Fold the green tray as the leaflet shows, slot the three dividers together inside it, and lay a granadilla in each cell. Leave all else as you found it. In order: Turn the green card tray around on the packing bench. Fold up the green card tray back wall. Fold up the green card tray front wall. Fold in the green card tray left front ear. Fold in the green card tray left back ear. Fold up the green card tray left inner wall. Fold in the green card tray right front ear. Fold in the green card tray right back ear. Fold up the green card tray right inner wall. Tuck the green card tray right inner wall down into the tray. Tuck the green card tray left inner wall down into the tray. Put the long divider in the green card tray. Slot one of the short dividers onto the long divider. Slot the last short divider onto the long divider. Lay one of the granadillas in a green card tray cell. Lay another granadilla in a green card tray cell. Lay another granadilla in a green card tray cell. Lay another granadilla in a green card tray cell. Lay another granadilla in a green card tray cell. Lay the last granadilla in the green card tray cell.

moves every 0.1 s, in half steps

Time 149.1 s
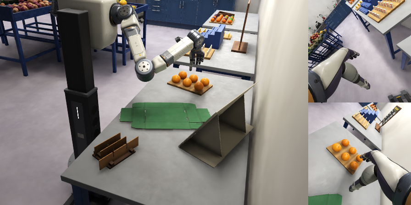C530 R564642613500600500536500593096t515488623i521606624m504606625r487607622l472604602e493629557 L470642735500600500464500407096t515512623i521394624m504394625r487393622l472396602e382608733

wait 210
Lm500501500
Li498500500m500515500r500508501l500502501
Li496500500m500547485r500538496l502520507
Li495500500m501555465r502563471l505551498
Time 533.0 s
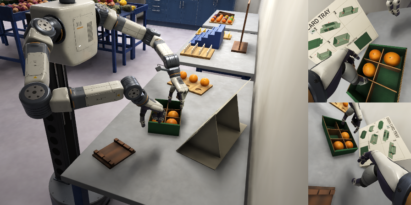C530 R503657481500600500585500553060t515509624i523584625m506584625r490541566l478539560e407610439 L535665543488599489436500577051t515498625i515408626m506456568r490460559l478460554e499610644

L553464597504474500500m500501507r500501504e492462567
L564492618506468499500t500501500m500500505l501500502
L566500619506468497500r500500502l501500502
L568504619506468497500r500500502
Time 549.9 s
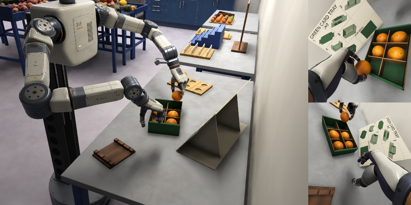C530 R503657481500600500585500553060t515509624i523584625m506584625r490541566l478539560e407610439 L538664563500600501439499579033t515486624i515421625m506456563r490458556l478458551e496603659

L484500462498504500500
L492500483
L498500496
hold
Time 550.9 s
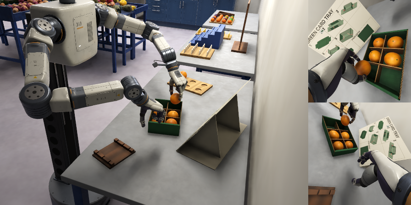C530 R503657482500600500585500553060t515509624i523584625m506584625r490541566l478539560e407610439 L536665557500600500440500580033t515486624i515421625m506456563r490458556l478458551e497603656

L500542502
L502554502502500500500
L500556498
L500554500
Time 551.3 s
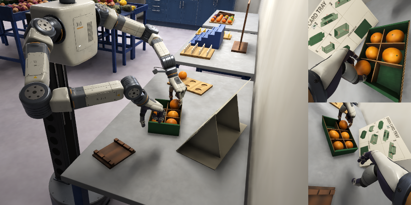C530 R503657482500600500585500553060t515509624i523584625m506584625r490541566l478539560e407610439 L536675557499600501440499580033t515486624i515421625m506456563r490458556l478458551e497608654

L498542500
L498532502
L500518500
L500512500
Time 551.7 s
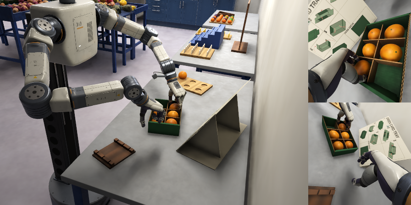C530 R503657482500600500585500553060t515509624i523584625m506584625r490541566l478539560e407610439 L536681557500600500440499580033t515486624i515421625m506456563r490458556l478458551e496611653

hold
hold
hold
hold
L502498502t500493499i500506499
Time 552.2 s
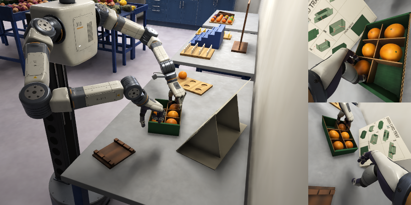C530 R503657481500600500585500553060t515509624i523584625m506584625r490541566l478539560e407610439 L536682557500600501440499580033t515486625i515420625m506456563r490458556l478458551e496611652

L502492502t499500500i500501500
L500476502t500502500i500498500
L500454502t499505500i500497500
L501422512t500511500i500490500m500501503r500501502l500501501
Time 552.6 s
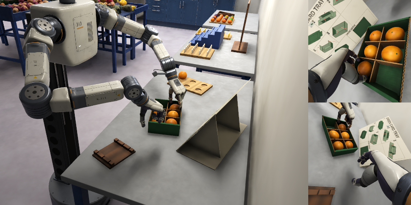C530 R503657482500600500585500553060t515509624i523584625m506584625r490541566l478539560e407610439 L536676558500600501440499580038t515489625i515417625m506456563r490458556l478458551e496609653

L505404530t500512500i500488500m500500506l501502505e505446540
L514424567m500501507r500501506l500501503
L520462602m500500506r500501504l501502503
L524492626m500500505l501502503
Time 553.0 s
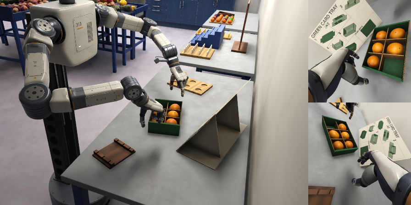C530 R503657481500600500585500553060t515509624i523584625m506584625r490541566l478539560e407610439 L539663572500600501440499580053t515500625i515407625m506457571r490460562l478461556e494600664

L527500630r500500502
L525502628m500500502r500500502l500500502
L524502626r500500502
L524502626m500500501r500500502l500500501
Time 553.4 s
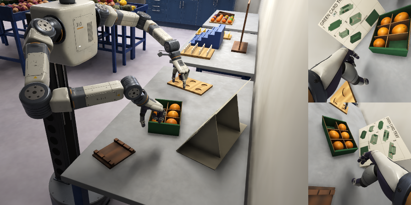C530 R503657482500600500585500553060t515509624i523584625m506584625r490541566l478539560e407610439 L544663597500600500440500580053t515500625i515407625m506457574r490460564l478461558e484594679

L527504628r500500502l500500502
L527506628
L527510628
L524514626
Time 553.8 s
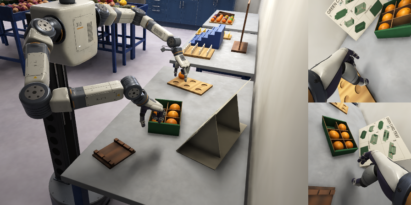C530 R503657482500600500585500553060t515509624i523584625m506584625r490541566l478539560e407610439 L549665623500600500440500580053t515500625i515407625m506457574r490460566l478461560e475589688

L524516626
L525516628e483488514
L527516628
L527516628
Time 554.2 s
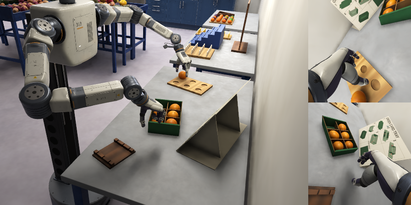C530 R503657482500600500585500553060t515509624i523584625m506584625r490541566l478539560e407610439 L553668648500600500440500580053t515500625i515407625m506457574r490460566l478461560e471586691

L524518624
L521516612
L520514600
L515510575
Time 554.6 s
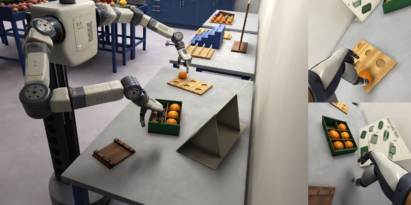C530 R503657482500600500585500553060t515509624i523584625m506584625r490541566l478539560e407610439 L557671669500600500440500580053t515500625i515407625m506457574r490460566l478461560e471589690

L512508555
L505504528
hold
hold
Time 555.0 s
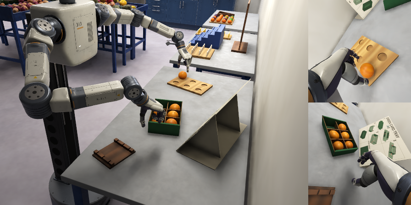C530 R503657482500600500585500553060t515509624i523584625m506584625r490541566l478539560e407610439 L558671674500600500440500580053t515500625i515407625m506457574r490460566l478461560e473591689

L500500500500500500500
hold
hold
hold
L500524502t500496500i500506500
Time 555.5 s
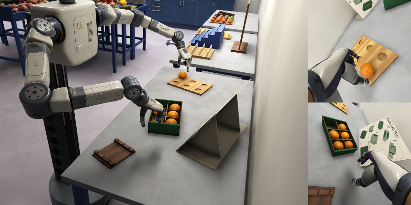C530 R503657482500600500585500553060t515509624i523584625m506584625r490541566l478539560e407610439 L558672675500600500440500580053t515500625i515407625m506457574r490460566l478461560e473591689

L500546504
L500554502t500496500i500506500
L500538502t500496500i500506500
L500522502t500496500i500506500
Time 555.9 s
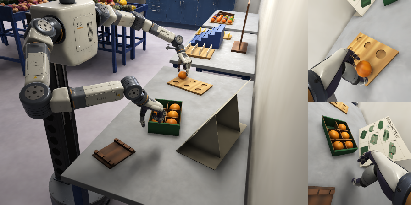C530 R503657482500600500585500553060t515509624i523584625m506584625r490541566l478539560e407610439 L559680675499600500440500580045t515495625i515414625m506457574r490460566l478461560e475596686

L500510500t500496500i500506500
L500504500t500496500i500505500
Lt500496500i501500500
Lt500496500i500499500
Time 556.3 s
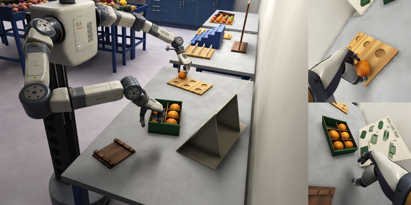C530 R503657481500600500585500553060t515509624i523584625m506584625r490541566l478539560e407610439 L558681675500600500440500580038t515491625i515418625m506457574r490460566l478461560e475597685

Lt500496500
Lt500501500i500501500
Lt500497500i500507500m500500499l501500499
Lt500492499i501512499m500500497r500500497l501500497
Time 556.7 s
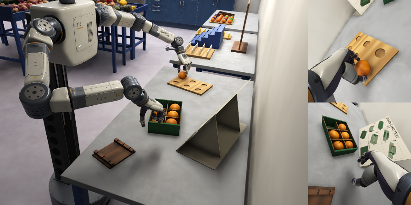C530 R503657482500600500585500553060t515509624i523584625m506584625r490541566l478539560e407610439 L558681675500600500440500580037t515489625i515418625m506457574r490460566l478461560e475597685

L500500500t501487499i502514499
Lm500500497r500500497l501500497
Lt501486499i501514499m500500497r500500497l501499497
Lm500500497
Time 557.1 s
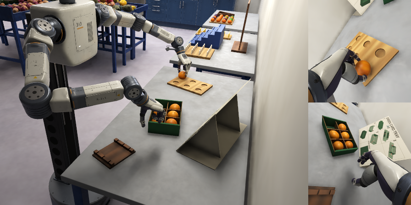C530 R503657482500600500585500553060t515509624i523584625m506584625r490541566l478539560e407610439 L558681675500600500440500580034t515487624i516420625m506456570r490460562l479461556e475597685

L500494500m500500497r500500497l500500498
L500488500m500500497r500499497l500500498e500486504
L500474500
L500458500m500500497r500499498l500499498
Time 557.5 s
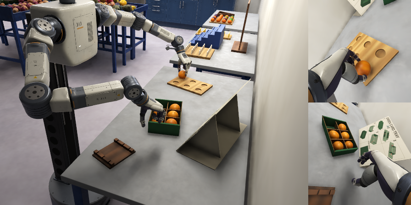C530 R503657482500600500585500553060t515509624i523584625m506584625r490541566l478539560e407610439 L558679675500600500440499580033t515487625i515421626m506456566r490459558l479461553e475595686

L497436488
L491414471
L479420440m500499498r500499499l500499499
L465448407
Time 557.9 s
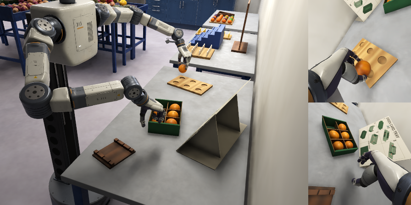C530 R503657482500600500585500553060t515509624i523584625m506584625r490541566l478539560e407610439 L557665670500600501440499580033t515487625i515421626m506456564r490459557l478459552e470586691

L457480384
L456494378r499499499l500499499
L455498374
L454498376
